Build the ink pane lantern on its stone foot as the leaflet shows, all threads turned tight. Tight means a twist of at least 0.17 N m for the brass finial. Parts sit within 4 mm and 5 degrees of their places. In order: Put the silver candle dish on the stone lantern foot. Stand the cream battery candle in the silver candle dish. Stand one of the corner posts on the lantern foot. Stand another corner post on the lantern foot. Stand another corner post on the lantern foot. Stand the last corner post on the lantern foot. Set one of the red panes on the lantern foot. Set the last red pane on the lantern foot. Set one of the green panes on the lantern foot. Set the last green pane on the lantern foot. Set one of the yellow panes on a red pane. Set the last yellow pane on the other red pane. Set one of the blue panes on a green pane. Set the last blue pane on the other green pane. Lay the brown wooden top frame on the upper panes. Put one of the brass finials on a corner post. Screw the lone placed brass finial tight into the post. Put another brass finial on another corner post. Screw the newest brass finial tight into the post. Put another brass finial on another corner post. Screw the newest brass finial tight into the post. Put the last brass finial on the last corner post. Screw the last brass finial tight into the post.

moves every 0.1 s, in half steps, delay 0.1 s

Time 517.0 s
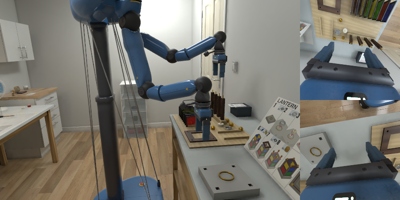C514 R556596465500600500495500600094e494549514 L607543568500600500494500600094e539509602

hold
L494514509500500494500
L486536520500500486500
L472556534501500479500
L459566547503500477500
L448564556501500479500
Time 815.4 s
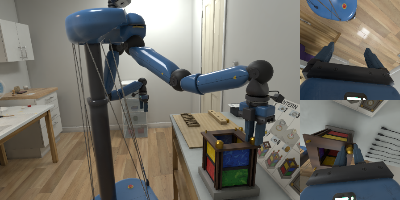C514 R584577405501600500526500404024e533531465 L483619653500600500464500593094e415577614

R500502500501606501500
R500502500500606500500
R500502500500600500510
R500502500500560500509
R500502500500514500500
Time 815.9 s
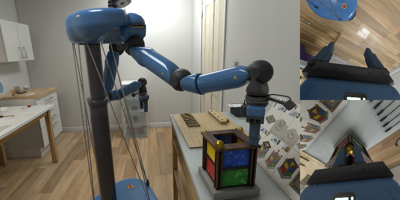C514 R584577405500600500443500418024e533531465 L483619653500600500464500593094e415577614

R500502500500494500500
R500498500500482500500
R500498500500448500500
R500498500500414500500
R500498500500398500500
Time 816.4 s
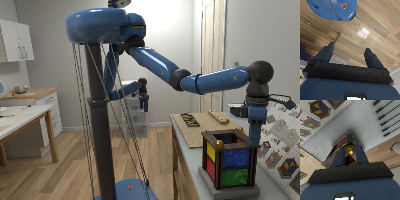C514 R584577405500600500478500402033e533531465 L483619653500600500464500593094e415577614

R500498500500394500500
R500500500500394500500
R500500500500394500500
R500500500500394500500
R500500500500394500500
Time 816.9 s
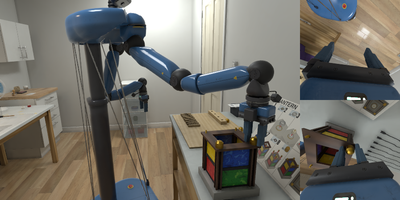C514 R584577405500600500572500430033e533530465 L483619653500600500464500593094e415577614

R500498500500396500500
R500498500500396500500
R500500500500394500500
R499500501500394500500
R499500501500394500500
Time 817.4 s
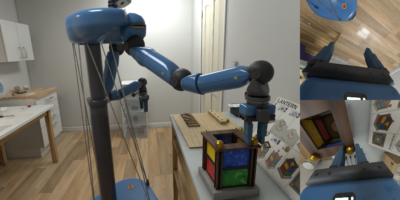C514 R584577405500600500597500524033e533531465 L483619653500600500464500593094e415577614

R500498500500394500500
R500498500500396500500
R500500500500396500500
R500500500500394500500
R500500500500394500500
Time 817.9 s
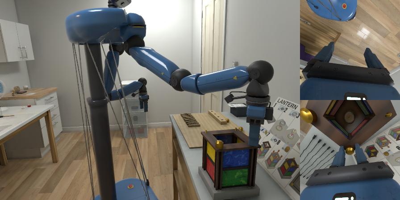C514 R584577405500600500532500595033e533531465 L483619653500600500464500593094e415577614

R500498500500394500500
R500498500500394500500
R500500500500394500500
R499500501500394500500
R499500501500394500500
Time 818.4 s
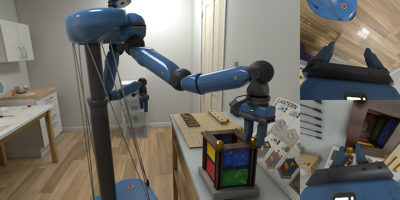C514 R584577405500600500436500577033e533530465 L483619653500600500464500593094e415577614

R500500500500396500500
R500498500500396500500
R500498500500394500467
R500500500500394500500
R500500500500402500500
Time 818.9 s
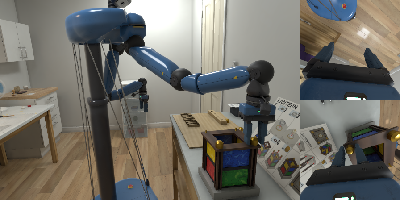C514 R584577405500600500401500487033e533530465 L483619653500600500464500593094e415577614

R500500500500436500500
R500500500500476500500
hold
hold
R500500500500546500500
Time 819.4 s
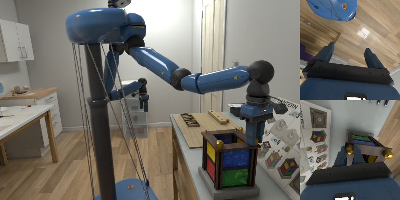C514 R584577405500600500409500459024e533530465 L483619653500600500464500593094e415577614

R500500500499592499500
R500500500499606499500
R499500501500606500500
R500500500500606500500
R500500500500608500500
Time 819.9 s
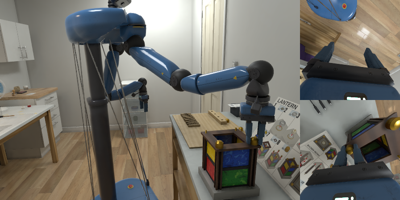C514 R584577405500600500414500551024e533531466 L483619653500600500464500593094e415577614

R500500500500608500500
R499500501500608500500
R499500501500608500500
R500500500500606500500
R499500499500606500500
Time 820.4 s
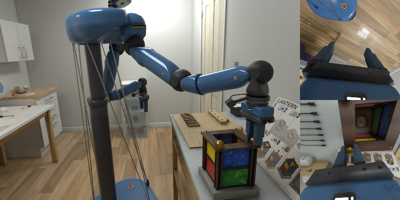C514 R584577405500600499499501600024e533531466 L483619653500600500464500593094e415577614

R497500500500608500500
R500500500500608500500
R500500500500608500500
R500500500500608500500
R500500500500606500500
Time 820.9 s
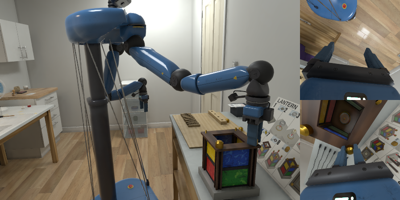C514 R584577405500600500585500552024e533531466 L483619653500600500464500593094e415577614

R500500500500606500500
R500500500500608500500
R500500500500608500500
R500500500500606500500
R500500500500608500500
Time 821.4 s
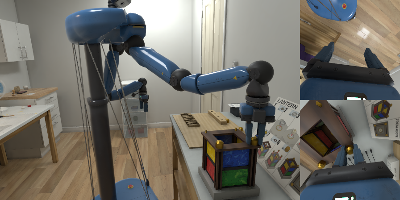C514 R584577405500600500589500454024e533530465 L483619653500600500464500593094e415577614

R500500500500608500500
R500500500500608500500
R500500500500608500500
R500500500500608500500
R501500501500606500500
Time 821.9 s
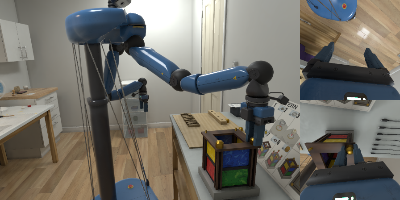C514 R584578405500600500506500400024e533531465 L483619653500600500464500593094e415577614

R501500501500606500500
R500500500500600500510
R500500500500560500509
R500500500500516500500
R500500500500494500500
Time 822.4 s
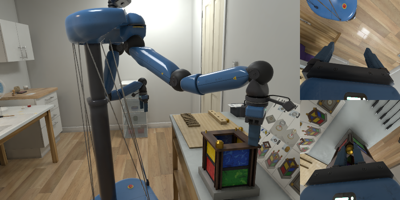C514 R584578405500600500443500418024e533531465 L483619653500600500464500593094e415577614

R500500500500482500500
R500500500500448500500
R500500500500412500500
R500500500500398500500
R500500500500396500500
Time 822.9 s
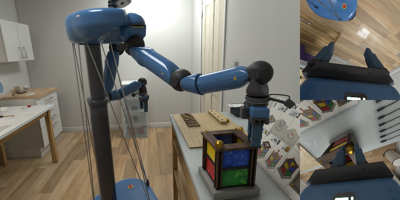C514 R584578405500600500498500400033e533531465 L483619653500600500464500593094e415577614

R500498500500394500500
R500498500500394500500
R500498500500394500500
R500500500500394500500
R499500501500394500500
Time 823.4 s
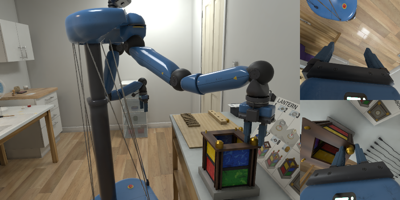C514 R584578405500600500584500446033e533530465 L483619653500600500464500593094e415577614

R499500501500394500500
R500500500500394500500
R500498500500394500500
R500498500500394500500
R500500500500394500500
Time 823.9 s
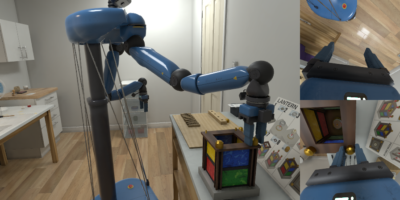C514 R584578405500600500590500543033e533530465 L483619653500600500464500593094e415577614

R500500500500396500500
R500500500500396500500
R500498500500394500500
R500498500500394500500
R499500501500394500500
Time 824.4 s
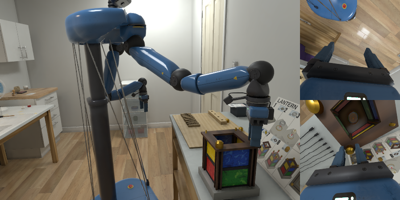C514 R584577405500600500512500599033e533530465 L483619653500600500464500593094e415577614

R499500501500394500500
R500500500500394500500
R500498500500396500500
R500498500500396500500
R500500500500394500500
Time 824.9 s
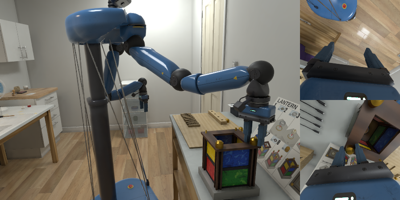C514 R584577405500600500422500563033e533530465 L483619653500600500464500593094e415577614

R500500500500394500500
R500500500500394500467
R500500500500394500500
R500500500500402500500
R500498500500438500500
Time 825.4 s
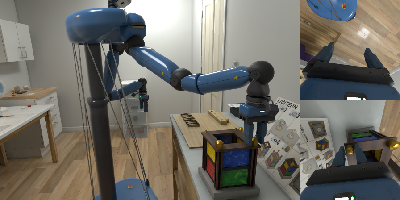C514 R584578405500600500405500469032e533530465 L483619653500600500464500593094e415577614

R499498501500476500500
hold
hold
R500498500500500500500
hold
hold
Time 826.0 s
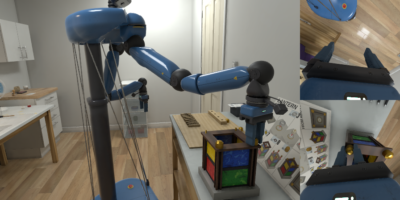C514 R584578405500600500409500459024e533530465 L483619653500600500464500593094e415577614

hold
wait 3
R500496500500544500500
R500496500500588500500
R500498500500600500500
R499498501499602499500
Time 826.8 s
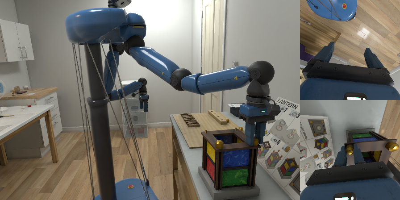C514 R584578405500600500400500501024e533530465 L483619652500600500464500593094e415577614

R499498501499602499500
R500498500500602500500
R500498500500602500500
R500498500500602500500
R500498500500602500500
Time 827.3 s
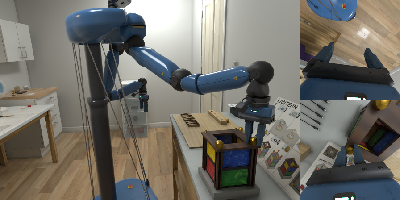C514 R584578405500600500445500583024e533530465 L483619653500600500464500593094e415577614

R500498500500602500500
R500498500500604500500
R499498501499602501500
R499498501499602501500
R500496500500602500500
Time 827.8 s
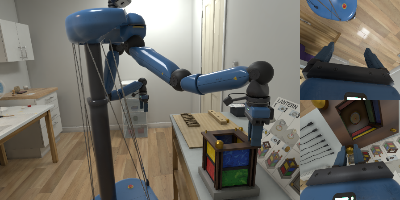C514 R584578405500600500538500592024e533531466 L483619653500600500464500593094e415577614

R500496500500602500500
R500498500500602500500
R499498501500604500500
R499498501500602500500
R499498501500602500500
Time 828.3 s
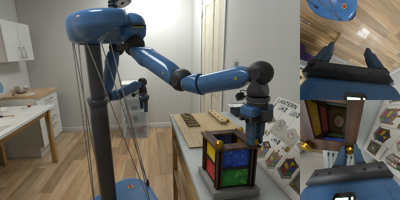C514 R584578405500600500598500519024e533531465 L483619652500600500464500593094e415577614

R499496501500602500500
R499498501500602500500
R499498501500604500500
R500498500500604500500
R500498500500598500500
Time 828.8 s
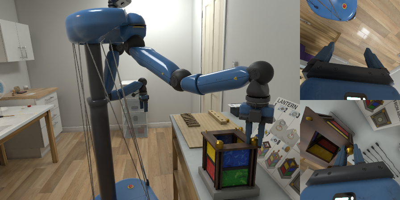C514 R584578405500600500571500430024e533530465 L483619653500600500464500593094e415577614

R499498501500562500500
hold
hold
hold
hold
R499498501500530500500
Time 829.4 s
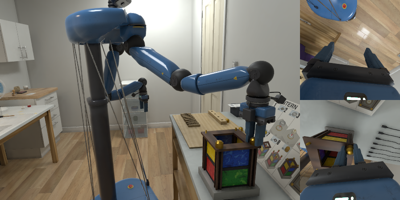C514 R584578405500600500541500409024e533531465 L483619653500600500464500593094e415577614

R499498501500554500500
R499498501500538500500
R499498501500516500500
hold
hold
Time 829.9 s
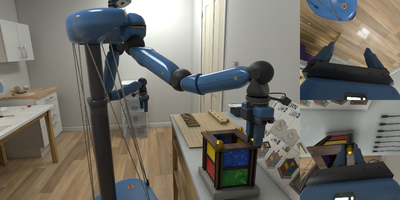C514 R584578405500600500516500401024e533531465 L483619652500600500464500593094e415577614

R499498501500516500500
R499498501500530500500
R499498501500522500500
hold
hold
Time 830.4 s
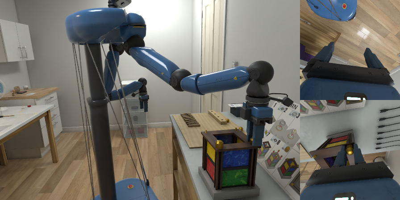C514 R584578405500600500503500400024e533531465 L483619652500600500464500593094e415577614

R499498501500540500500
R499498501500578500500
R500498500500590500500
R500498500500586500500
R500498500500554500500
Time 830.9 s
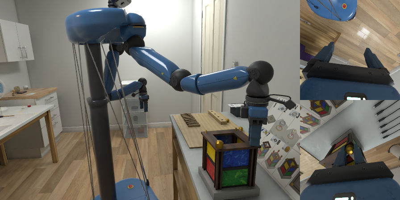C514 R584578405500600500451500413025e533530465 L483619653500600500464500593094e415577614

R500500500500518500500
hold
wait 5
R500502500500500500514
hold
hold
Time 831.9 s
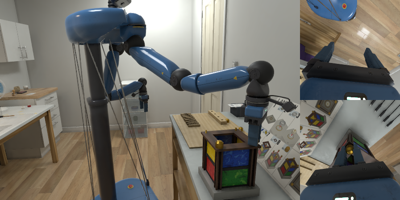C514 R584578405500600500437500422024e533530465 L483619653500600500464500593094e415577614

hold
hold
hold
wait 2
R500484500
R500470500
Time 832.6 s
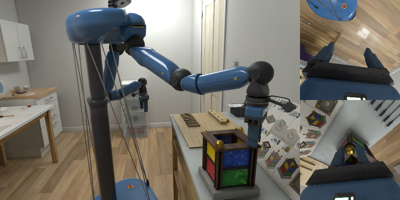C514 R584578405500600500438500422038e533530465 L483619653500600500464500593094e415577614

R500466500
R499470501
R499482501
hold
hold
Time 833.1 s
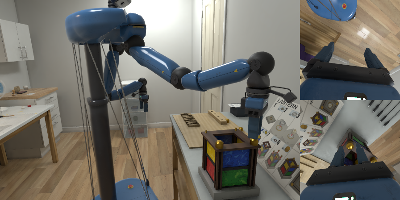C514 R584571405500600500438500422038e533529465 L483619653500600500464500593094e415577614

B501501501
B505508507
B511520518
B519533529
B524543536
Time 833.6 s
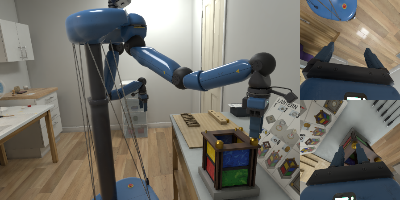C514 R591572414500600501440501420038e540528478 L480618659500600501461499592094e414577621

B525546539
B523543537
B518533529
B511519518
hold
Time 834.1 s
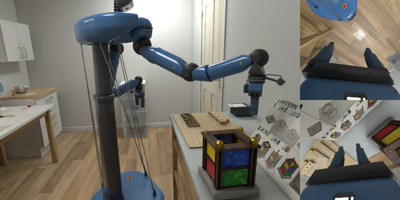C514 R613569465500600499452499413038e553529515 L471620692500600499449501586094e411577641

hold
hold
hold
hold
hold
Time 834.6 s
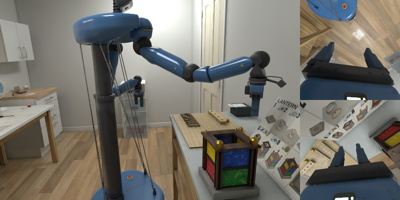C514 R613572461500600500452500412038e553528513 L471618689500600501449500586094e411577640

hold
hold
hold
hold
R504506513500490500508
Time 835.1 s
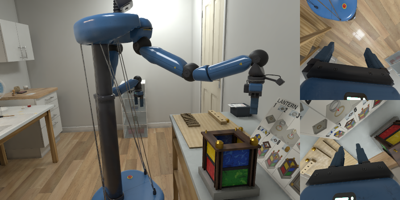C514 R613571463500600500452500412038e553528514 L471619690500600500449500586094e411577640

R507510530500480500500
R512516542500472500500
R513522547500466500500
R513526547500464500500
R514526545500464500500
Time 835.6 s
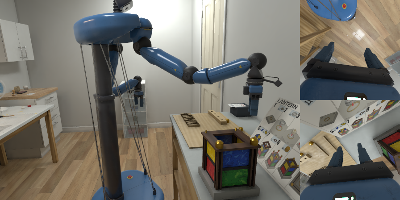C514 R616575473500600500474500403046e553536520 L471619690500600500449500586094e411577640

R513526547500464500500
R513524547500464500500
R513524547500464500500
R513524549500464500500
R514524548500464500500
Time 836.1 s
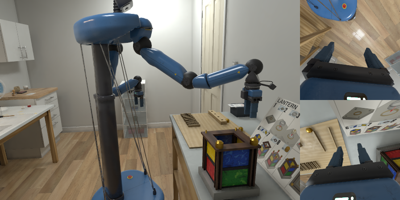C514 R619582485500600500509500400046e553543528 L471619690500600500449500586094e411577640

R513524547501464499500
R513524547503464500500
R513524547501466501500
R514524548500466500500
R514524548500464500500
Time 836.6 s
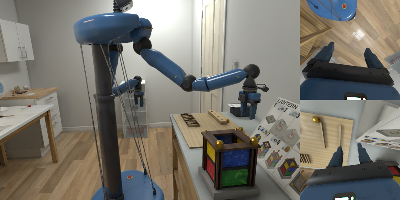C514 R623589499500600500542500409046e554547535 L471619690500600500449500586094e411577640

R513524547500464500500
R513524547500464500500
R513524547500464500500
R513524547500464500500
R513524547501464499500
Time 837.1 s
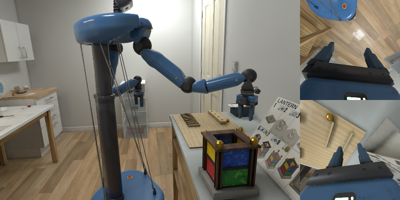C514 R627596512500600500571500429046e554550542 L471619690500600500449500586094e411577640

R513524547501464499500
R513524547500464500500
R514524548500464500500
R514524548500466500500
R513524547500466500500
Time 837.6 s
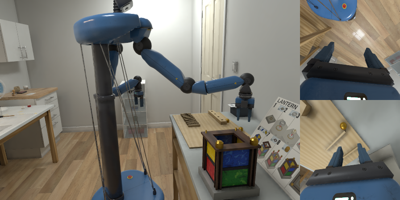C514 R631603525500600500591500458046e555551548 L471619690500600500449500586094e411577640

R513524544500466500500
R512524540501468499500
R512528534501474499500
R507532527500480500500
R504528516500488500500
